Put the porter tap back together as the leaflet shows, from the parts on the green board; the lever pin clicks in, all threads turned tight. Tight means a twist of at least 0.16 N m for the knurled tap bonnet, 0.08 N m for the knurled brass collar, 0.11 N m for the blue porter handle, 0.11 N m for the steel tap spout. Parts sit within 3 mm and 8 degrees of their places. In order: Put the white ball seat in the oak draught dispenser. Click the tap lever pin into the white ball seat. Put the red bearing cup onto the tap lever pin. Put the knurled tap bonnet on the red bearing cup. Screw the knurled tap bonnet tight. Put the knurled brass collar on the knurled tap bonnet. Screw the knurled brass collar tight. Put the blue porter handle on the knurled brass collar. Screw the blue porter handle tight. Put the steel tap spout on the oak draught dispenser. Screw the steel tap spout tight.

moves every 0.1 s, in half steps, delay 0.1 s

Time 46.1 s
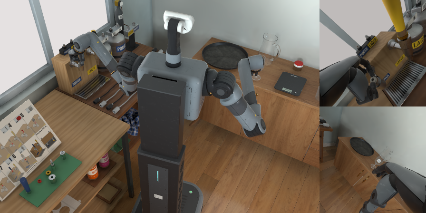C543 R628795625500600500533500594096t517487622i529606623m506607625r482607621e610784521 L376786654498600496569499428006t517471608i525442609m506455565r487458558e455788603

Lt500501500i500499500
Lt500502500i500498500
Lt500503500i500497500
Lt500503500i500497500
Lt500504500i501492500m500501504r500501503
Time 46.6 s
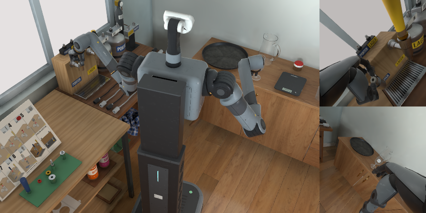C543 R628795625500600500533500594096t517487622i529606623m506607625r482607621e610784521 L376786654498600496569499428010t517473608i525439609m506455565r487458558e455788603

Lt501501500i501492500m500501507r500501505
Li500496500m500501507r500501506
L501498498m500500505r500501505
L501490498t500499500i500501500m500500503
L500482500m500500502
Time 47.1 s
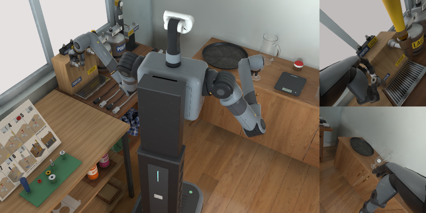C543 R628795625500600500533500594096t517487622i529606623m506607625r482607621e610784521 L376786654498600496569499428014t518475608i526432609m506456573r487460566e455788603

L500470500r500500501
L500460500
L500464500
L500474500
L500486500m500500501
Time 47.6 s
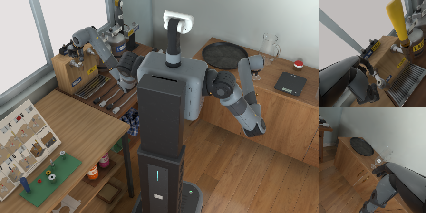C543 R628795625500600500533500594096t517487622i529606623m506607625r482607621e610784521 L376778654498600496569499428013t517475608i526433609m506457574r487460567e452786606

hold
hold
hold
hold
hold
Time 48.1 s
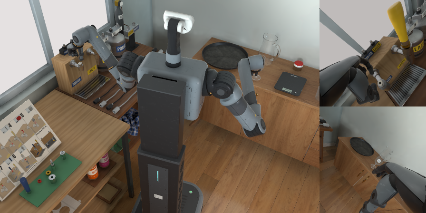C543 R628795625500600500533500594096t517487622i529606623m506607625r482607621e610784521 L376777654498600496569499428013t517474608i526433609m506457575r487460567e452785607

hold
Lt500501501i500499502
Lt499506508i501491510m500499511
Lt499520515i502477516m500485534
Lt500530513i503469511m500462545
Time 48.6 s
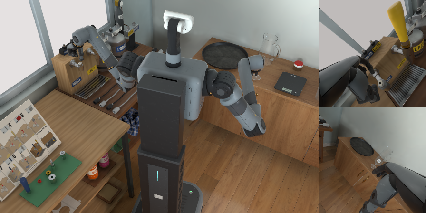C543 R628795625500600500533500594096t517487622i529606623m506607625r482607621e610784521 L376777654498600496569499428021t517478613i526426617m506457583r487460567e452785607

Lt501529505i502475503m500442534
Lm500458515
Lt500509499i501494499m500474502
Lt500504499m500489499
hold
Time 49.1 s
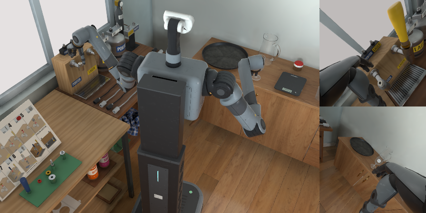C543 R628795625500600500533500594096t517487622i529606623m506607625r482607621e610784521 L376777654498600496569499428096t517511622i529394624m506397625r487460567e452785607

Lt500501500
hold
hold
hold
L496494488500494500500t500495501i500505501m500506500
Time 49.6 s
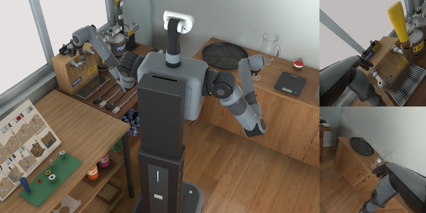C543 R628795625500600500533500594096t517487622i529606623m506607625r482607621e610784521 L376777654498600496569499428096t517513622i529394623m506393624r487460567e452785607

L490488469500486500500t500489502i499510501m500512500
L482486438500478500500t500489501i499512500m500512500
L477492413501470498500t500488500i499512500m500512500
L474506390501468498500t500489500i499512500m500512500
L474520380500468500500t500487500i499513500m500512500
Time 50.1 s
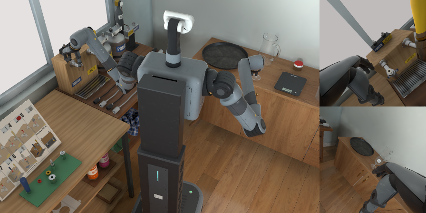C543 R628795625500600500533500594096t517487622i529606623m506607625r482607621e610784521 L372775639500600497582499442072t517498623i528410625m506409624r487460567e451786605

L475530378500468500500t500485500i499512500m500512500
L476534378500470500500t500488500i499512500m500512500
L478534379500470500500t500490500i499511500m500512500
L478534379500468500500t500492500i500505500m500505500
L479532377500466500500t500498500i500503500m500504500
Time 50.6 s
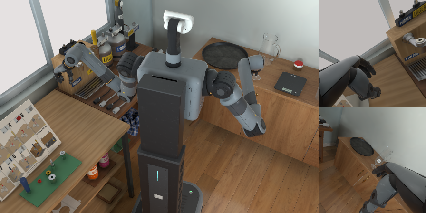C543 R628795625500600500533500594096t517487622i529606623m506607625r482607621e610784521 L366783605500600499595499468035t517480624i526429625m506428625r487460567e453792594

L482528376498466499500t500497500
L482526376497466501500i500502500e498502493
L483526377499466502500t500490498i500506499m500505499r500500498e493486536
L487528378500468500500t500498500i500501500m500501500r500499500e482478549
L492530378498468499500t500501500i500499500m500499500r500500501e475488516
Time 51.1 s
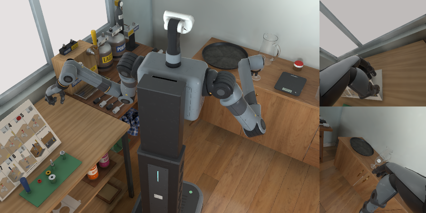C543 R628795625500600500533500594096t517487622i529606623m506607625r482607621e610784521 L361791570500600500600500500022t517472623i525434624m506433624r487460566e453793592

L494532376498468499500r500500501
L495532375499468502500i500498500
L496536377499470502500e483514453
L497542380497472501500e488514446
L500552385498472499500e493512450
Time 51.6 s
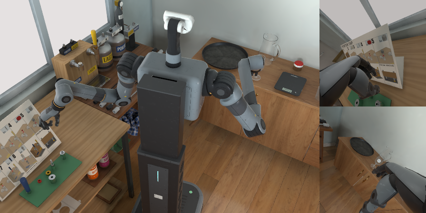C543 R628795625500600500533500594096t517487622i529606623m506607625r482607621e610784521 L360800536501600500596499529028t517475623i526431624m506431624r487460567e446794587

L500562389500474500500e494508457
L499568404499478502500
L501566422499484502500
L502552449497490501500
L500534472497494501500
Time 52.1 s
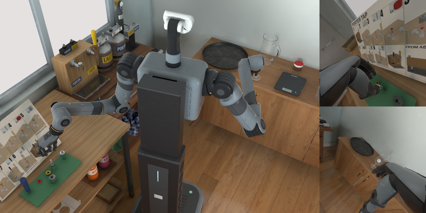C543 R627795625500600500533500594096t517487622i529606623m506607625r482607621e610784521 L360818509500600501587500549028t517475623i526431624m506431624r487460567e445796575

L500518489
L500506500500498500500
hold
L499500502
hold
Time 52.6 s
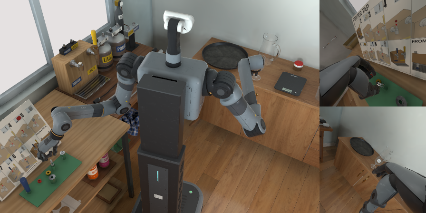C543 R628795625500600500533500594096t517487622i529606623m506607625r482607621e610784521 L360820508500600500586500550028t517475623i526431624m506431624r487460567e445796575

hold
hold
L499514497
L499532497
L499550497
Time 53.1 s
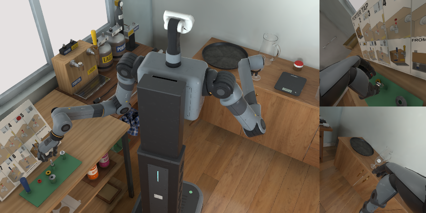C543 R628795625500600500533500594096t517487622i529606623m506607625r482607621e610784521 L360822507500600500586500550028t517475623i526431624m506431624r487460567e445796574

L498560499
L498552499
L500536500
L500518500
hold
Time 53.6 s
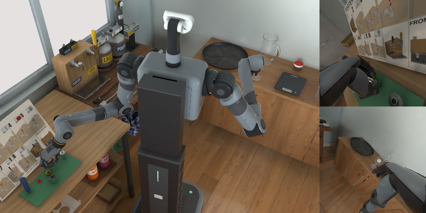C543 R627795625500600500533500594096t517487622i529606623m506607625r482607621e610784521 L360835507500600500587500550028t517475623i526431624m506431624r487460567e448797574

hold
L500498500500502500500
hold
hold
hold
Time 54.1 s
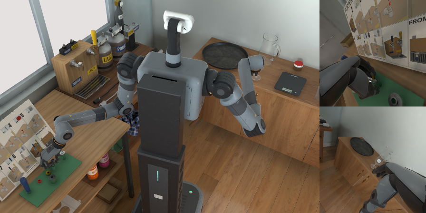C543 R628795625500600500533500594096t517487622i529606623m506607625r482607621e610784521 L360835507500600500587500549028t517475623i526431624m506431624r487460567e448797574

Lt500495500i500504500m500505500
hold
Li500504500m500505500
Lt500497500i500504500m500505500
Lt500497500i500504500m500505500
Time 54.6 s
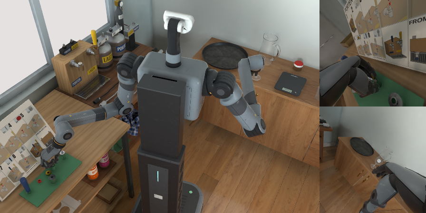C543 R628795625500600500533500594096t517487622i529606623m506607625r482607621e610784521 L360835507500600500587500549018t517470623i525435624m506436624r487460567e448797574

Lt500497500i500504500m500505500
Lt500497500i500504500m500505500
Lt500497500i500504500m500505500
Lt499497500i500505500m500500499
Lt499496500i500505500m500499499
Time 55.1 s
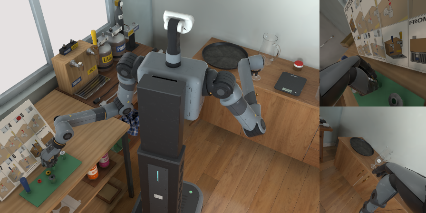C543 R627795625500600500533500594096t517487622i529606623m506607625r482607621e610784521 L359834507500600500587500549008t517466623i525441625m506442625r487460567e448797574

Lt500501500i500505500
Lt500499500i500502500
Lt501493498i500503499m500503499r500500499
Lt501488496i500504498m500505498r500500497
L500496500t501488496i500505498m500505498
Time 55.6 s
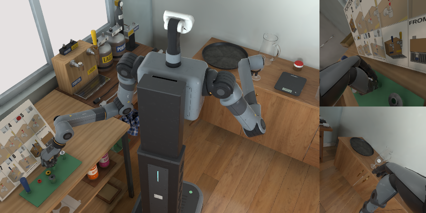C543 R628795625500600500533500594096t517487622i529606623m506607625r482607621e610784521 L359834507500600500587500549005t517465623i524445625m506442624r487460566e448797574

L500488500m500506498r500500497
L500474500i500505498r500500497e490498505
L501464498m500508497r500500497
L500464500m500509496r500500497
L500466500t501491497r500500497
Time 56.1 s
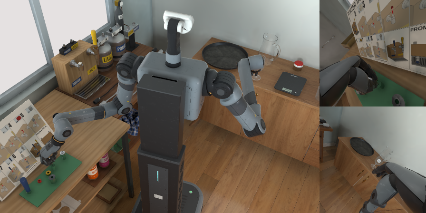C543 R627795625501600500533500594096t517487622i529606623m506607625r482607621e610784521 L360829507500600500587500549001t517461622i524447624m506441625r487460561e447797575

L500476500t501489497i500504499
Lt501488496i500504498m500510495r500499498
Lr500499498
L500500500t501488496i500505498m500511495
Li500506498m500511494r500499499
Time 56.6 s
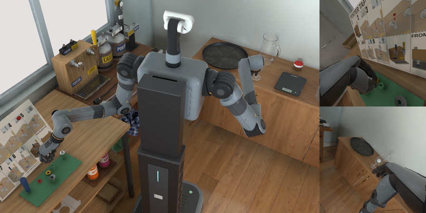C543 R627795625501600500533500594096t517487622i529606623m506607625r482607621e610784521 L360825507500600500587500549000t517460622i524447623m506442625r487459557e446797574

hold
hold
L497492514500502500500
L493482531500506500500
L489466558499510502500
